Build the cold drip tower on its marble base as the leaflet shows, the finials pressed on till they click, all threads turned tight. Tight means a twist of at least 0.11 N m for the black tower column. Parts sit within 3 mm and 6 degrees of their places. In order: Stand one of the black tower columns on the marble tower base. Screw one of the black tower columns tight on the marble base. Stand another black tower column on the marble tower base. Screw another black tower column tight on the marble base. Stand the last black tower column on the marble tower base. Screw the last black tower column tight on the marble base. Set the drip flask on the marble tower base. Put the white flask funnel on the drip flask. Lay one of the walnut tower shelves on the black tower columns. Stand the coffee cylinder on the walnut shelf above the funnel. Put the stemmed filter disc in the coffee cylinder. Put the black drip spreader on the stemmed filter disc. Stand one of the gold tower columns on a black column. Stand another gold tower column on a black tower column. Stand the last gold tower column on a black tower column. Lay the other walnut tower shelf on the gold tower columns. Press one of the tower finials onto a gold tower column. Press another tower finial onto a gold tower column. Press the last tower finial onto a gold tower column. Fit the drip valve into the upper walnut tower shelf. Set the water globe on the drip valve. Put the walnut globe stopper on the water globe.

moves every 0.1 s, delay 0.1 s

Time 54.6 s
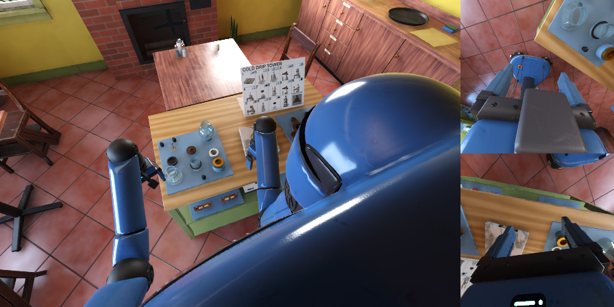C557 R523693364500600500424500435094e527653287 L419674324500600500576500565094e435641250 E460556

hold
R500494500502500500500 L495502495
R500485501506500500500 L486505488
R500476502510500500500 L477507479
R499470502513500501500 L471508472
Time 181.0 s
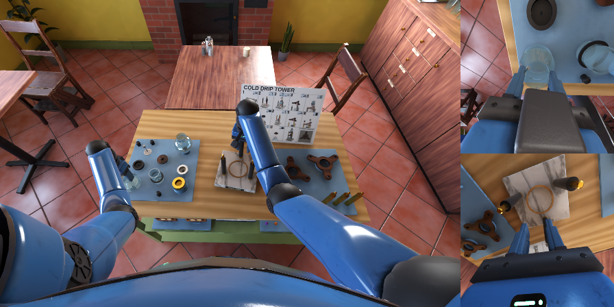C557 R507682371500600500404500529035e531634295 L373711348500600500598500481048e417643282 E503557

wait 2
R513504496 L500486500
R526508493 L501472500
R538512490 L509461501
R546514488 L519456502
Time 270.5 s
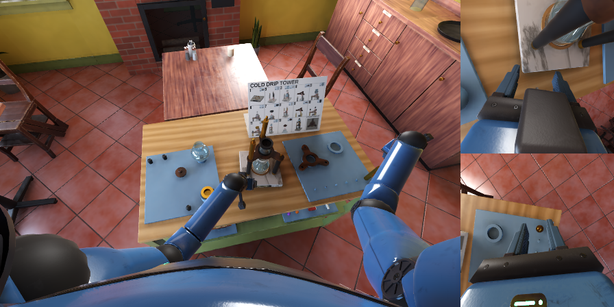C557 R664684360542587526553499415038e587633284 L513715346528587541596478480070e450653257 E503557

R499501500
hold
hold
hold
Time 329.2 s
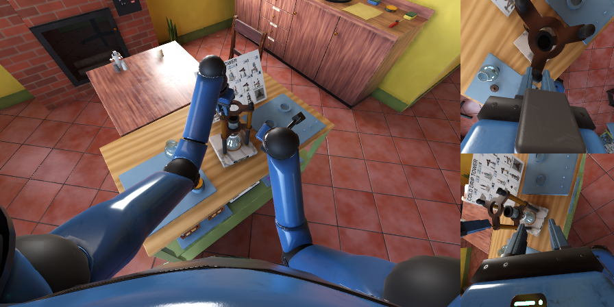C557 R526639355505575566582535454045e541651262 L486646392510596524592500460022e460625309 E503557

L499504500
L500504500
L500504500
L500504500
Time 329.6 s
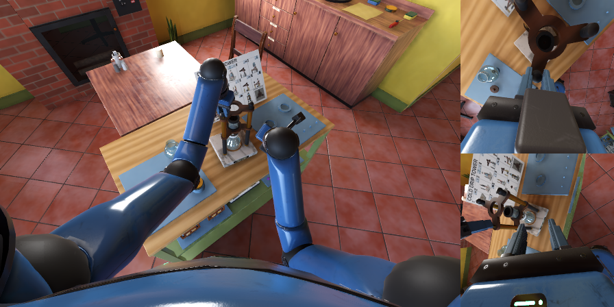C557 R526639355505575566582535454045e541651262 L486649392510596524592501460022e460626308 E503557

L500504500
L500504499
L500504499
L500503500
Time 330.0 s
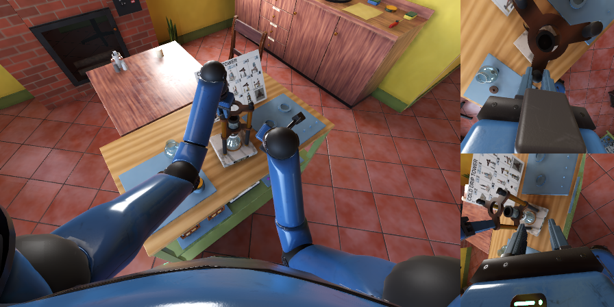C557 R526639355505575566582535454045e541651262 L486650392510596525592501460022e460626307 E503557

L500502500
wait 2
L500504500
L500508500
L500511499
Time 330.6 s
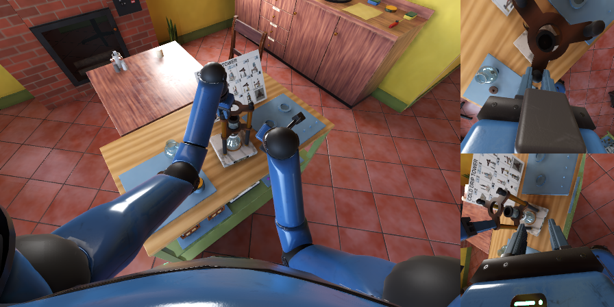C557 R526639355505575566582535454045e541651262 L486651392510596525592501460022e460627307 E503557

L500515500
L500517501
L500520500
hold
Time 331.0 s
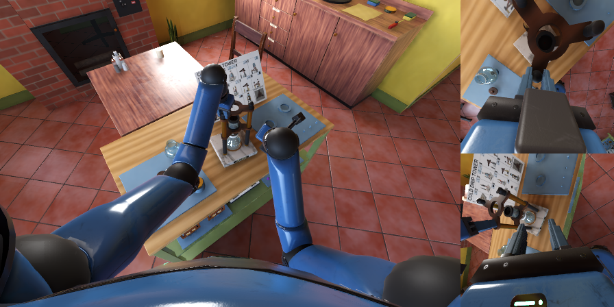C557 R526639355505575566582535454045e541651263 L486652393510596527592501460022e459627308 E503557

hold
L500512500
L500507500
L500502500
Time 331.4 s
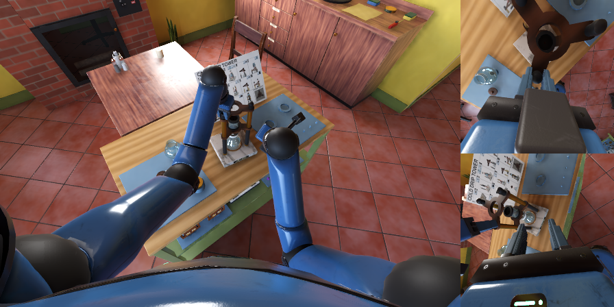C557 R526639355505575566582535454045e541651263 L486652393510596526592501460022e459628307 E503557

L500497500
L500496500
hold
hold
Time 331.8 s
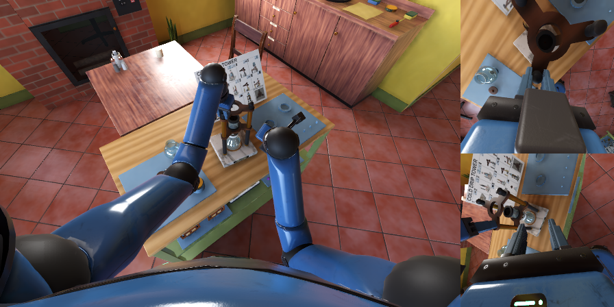C557 R526639355505575566582535454045e541651262 L486652391510596524592501460022e460627306 E503557

hold
hold
hold
L500499500500500500540
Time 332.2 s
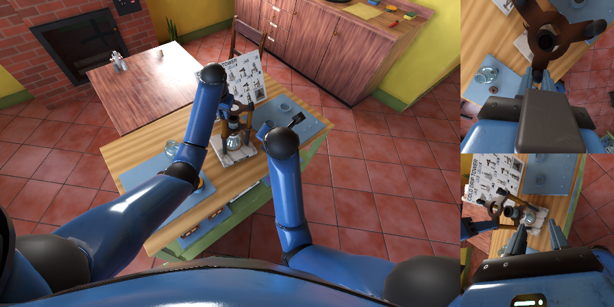C557 R526639355505575566582535454045e541651262 L486652392510596524592501460022e460627307 E503557

L500499499500500500540
L500499499500500500540
L500499499500500500540
L500500500500500500539
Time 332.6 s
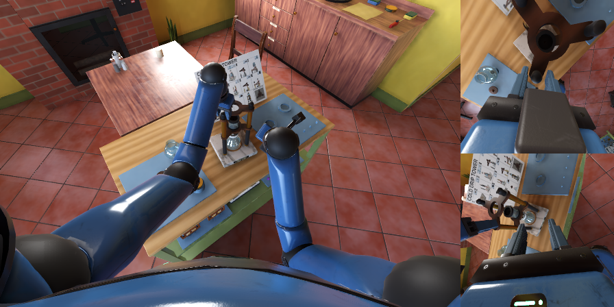C557 R526639355505575566582535454045e541651262 L486651392510596524592501460052e460627307 E503557

hold
L500500500
hold
hold
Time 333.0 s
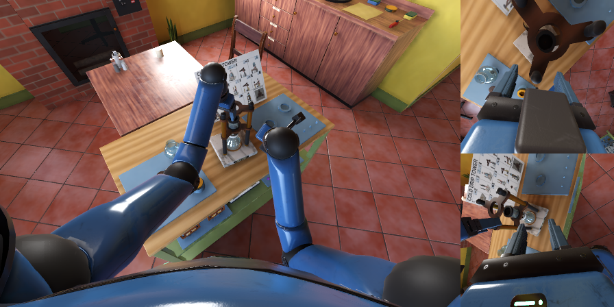C557 R526639355505575566582535454045e541651262 L486651392510596524592501460076e460627307 E503557

hold
L500495499
L500483500
L499475499
L497478496
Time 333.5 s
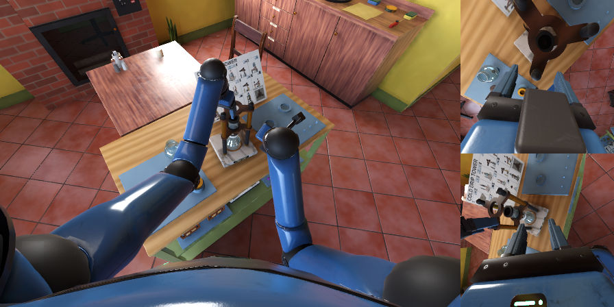C557 R526639355505575566582535454045e541651262 L486647392510596525592501460076e460626308 E503557

L494490491
L490509485
L486526480
L482536476
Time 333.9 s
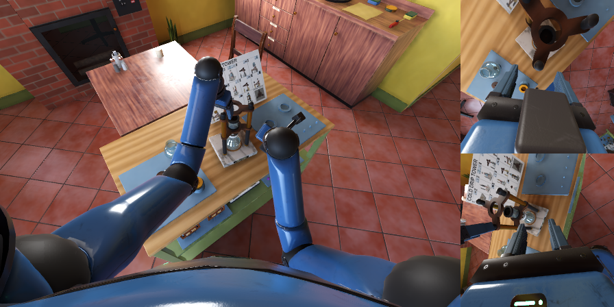C557 R526639355505575566582535454045e541651262 L483646387510596525592501460076e459627306 E503557

L480540474
L480541473
L481542473
L481542473
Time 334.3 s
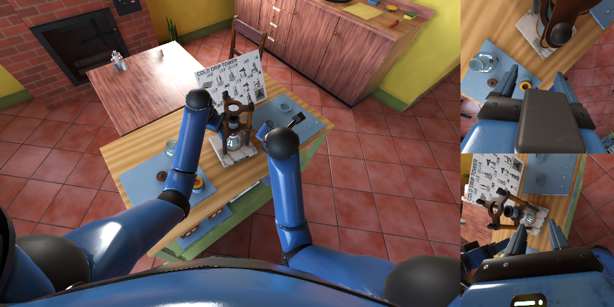C557 R526639355505575566582535454045e541651262 L473667374510596525592501460076e451642288 E503557

L481541473
L481541473500501500500
L480541473
L480541472
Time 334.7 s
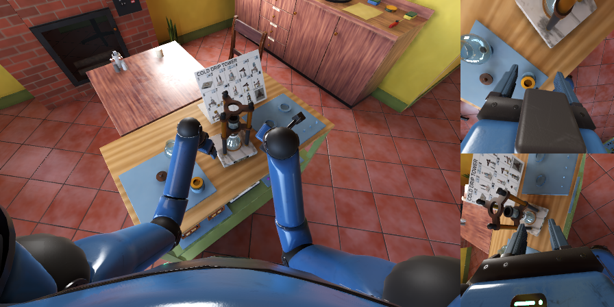C557 R526639355505575566582535454045e541651262 L465685361510596524591501459076e446650271 E503557

L480541473
L481540473
L483536475
L486529480
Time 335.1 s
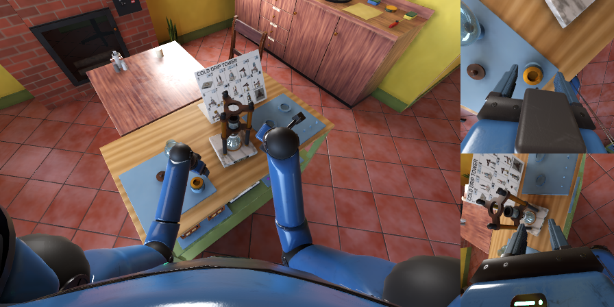C557 R526639355505575566582535454045e541651262 L456703350511596524591500459076e442653256 E503557

L490521486499500500500
L496510494
L499502499
hold
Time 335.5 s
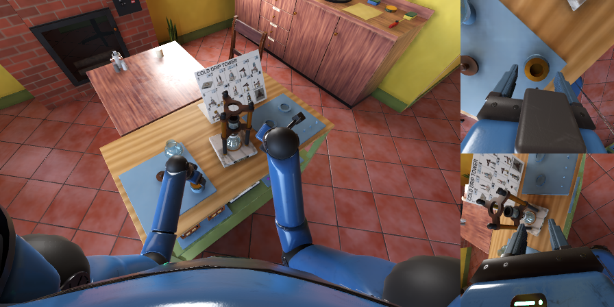C557 R526639355505575566582535454045e541651262 L454709346511597524591500459076e442654252 E503557

hold
L501508501
L502516502
L501518502
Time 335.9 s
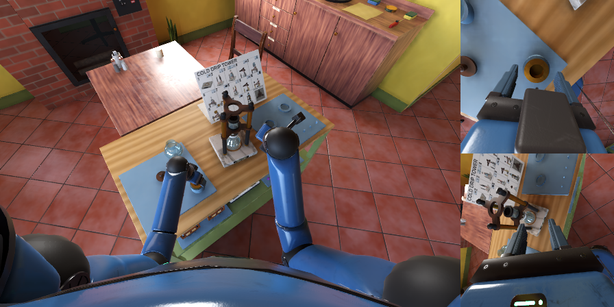C557 R526639355505575566582535454045e541651262 L454712346511597523591500459076e442654253 E503557

L500516501
L500510500
hold
hold
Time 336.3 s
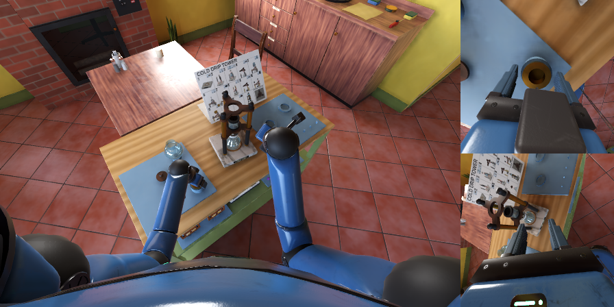C557 R526639355505575566582535454045e541651262 L454717347511597524591500459076e442654253 E503557

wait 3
L500500500500500500460
L500499500500500500460
L500499500500500500460
hold
L500500500500500500460
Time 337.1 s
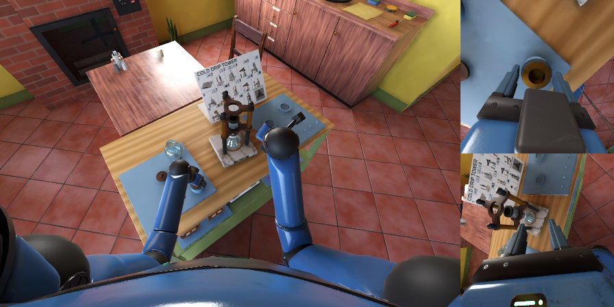C557 R526639355505575566582535454045e541651262 L454717347511597524591500459064e442654253 E503557

L500500500500500500460
L500500500500500500490
L500500500500500501490
L500500500500500501490
hold
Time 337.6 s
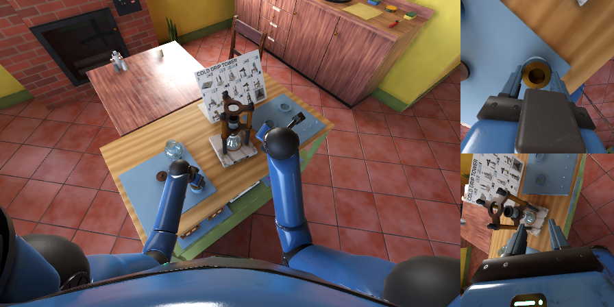C557 R526639355505575566582535454045e541651262 L454717347510597523591500459058e442654253 E503557

hold
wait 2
L500488500
L500474500
L500462500
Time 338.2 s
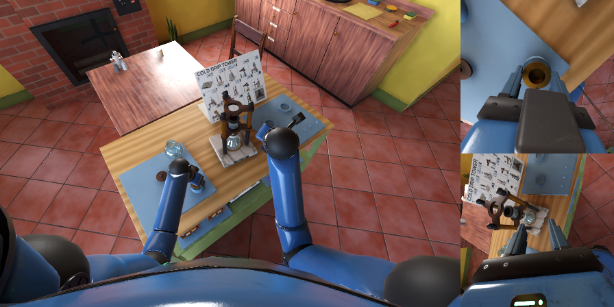C557 R526639355505575566582535454045e541651262 L454711346510597523591501459058e442654253 E503557

L500454500
L500450500
L500449500
L500449500501500499500
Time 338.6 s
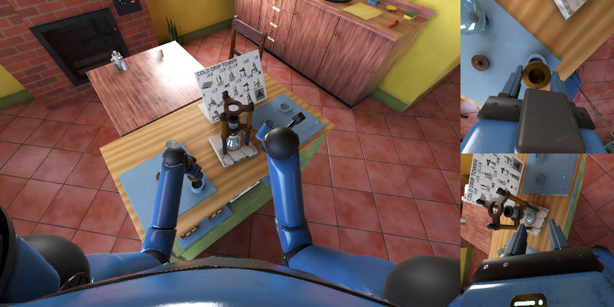C557 R526639355505575566582535454045e541651262 L454690346510597524591501459058e442653255 E503557

L500450500503500499500
L500451497509500499500
L501451496514500498500
L504450500514501498500
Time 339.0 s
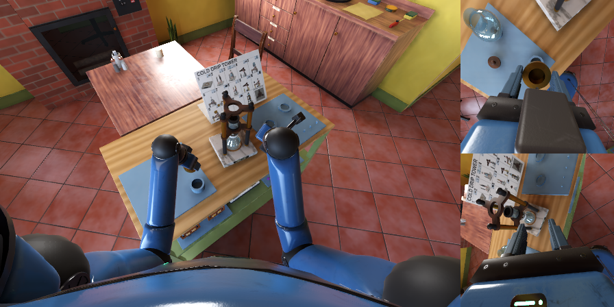C557 R526639355505575566582535454045e541651262 L454668345512593536591504459058e442653255 E503557

L508450508512502498500
L515455518510504498500
L520461526508505499500
L523469532505505499500
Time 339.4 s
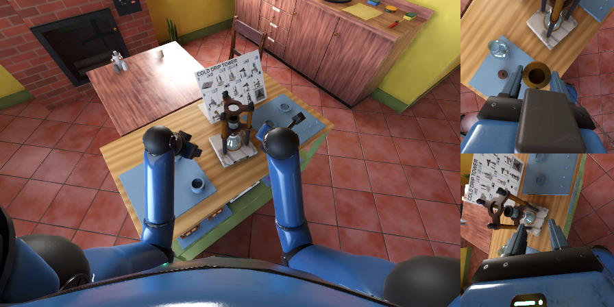C557 R526639355505575566582535454045e541651262 L459650351515586548590509456058e443653261 E503557

L525475536503506500500
L527479537501507500500
L527481537500506500500
L526482538498506501500
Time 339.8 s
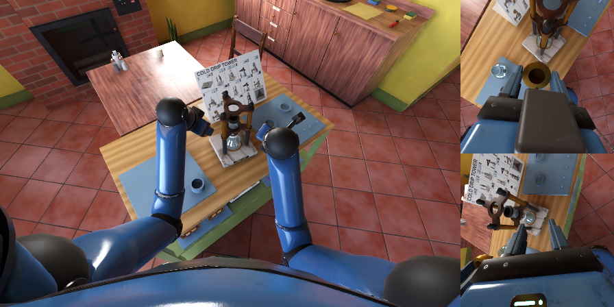C557 R526639355505575566582535454045e541651262 L470639367520585549585510448058e447647280 E503557

L526483538496506502500
L526483538496506502500
L526483538497506502500
L526483538495506502500
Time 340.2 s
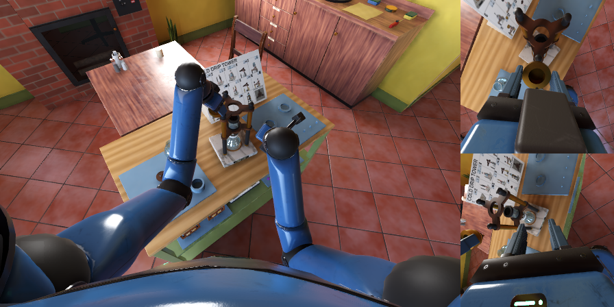C557 R526639355505575566582535454045e541651262 L483631386522588541579509439058e456631303 E503557

L525486537493506503500
L523493534491505503500
L520501531490504504500
L515510524491503503500
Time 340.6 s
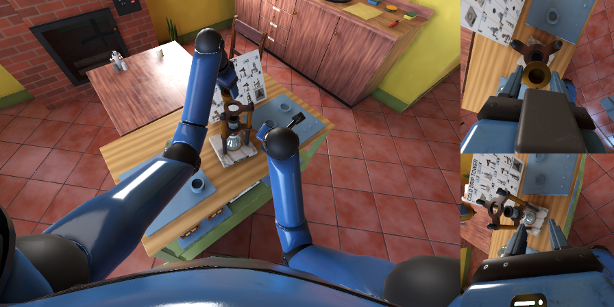C557 R526639355505575566582535454045e541651262 L493628401521594529574504433058e461616316 E503557

L510521516493502502500
L505527508495501502500
L502525502
L500517500500500500500
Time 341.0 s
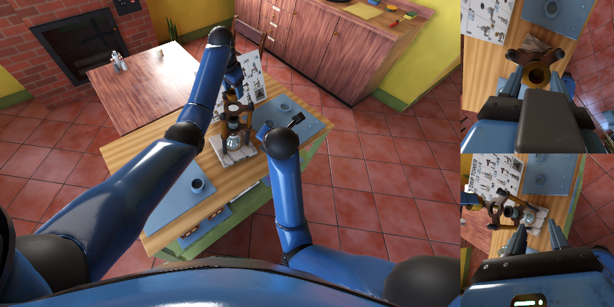C557 R526639355505575566582535454045e541651262 L497638407518597518572500430058e464604322 E503557

L499507499
hold
hold
hold
L500500499
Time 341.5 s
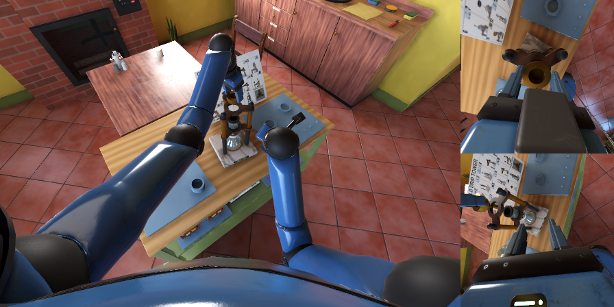C557 R526639355505575566582535454045e541651262 L497640407518597519572500430058e464605322 E503557

L499501499
L499502499
L499503500
L500503500
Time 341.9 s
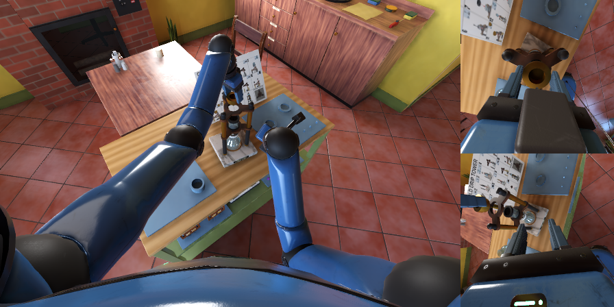C557 R526639355505575566582535454045e541651262 L496641407518597519572500430058e464605322 E503557

L500504499
L500504499
L500504500
L500504500
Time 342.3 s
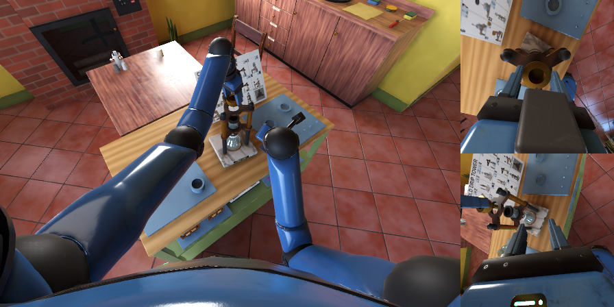C557 R526639355505575566582535454045e541651262 L496644407518597519572500430058e464606321 E503557

L500504499
L500504499
L500504499
L500504499
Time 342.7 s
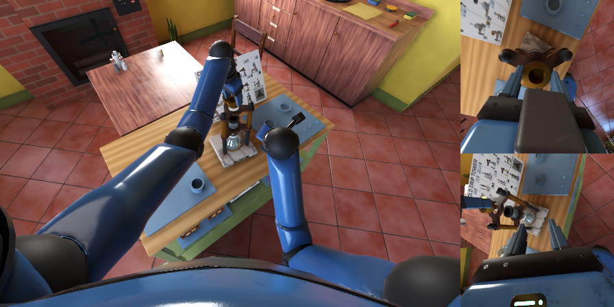C557 R526639355505575566582535454045e541651262 L496646407518597519572500430058e464607321 E503557

L500504499
L500504500
L500504500
L500503500
